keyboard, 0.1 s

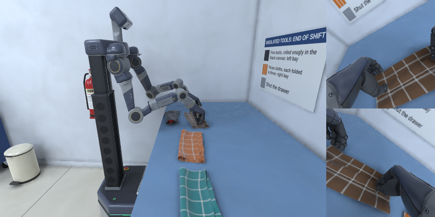R 218 433 1081, 2 99 16, 100 -4 6, 0, tips 15 42 125, 22 49 125, 3 50 127, -12 47 122, -27 49 110. L 225 414 1261, 4 99 -15, -100 3 -6, 40, tips 15 -20 124, 21 -74 125, 4 -74 126, -13 -75 122, -27 -77 110. Base. Camera 1282, -1 30 95, 100 4 0

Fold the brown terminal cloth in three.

R> r3
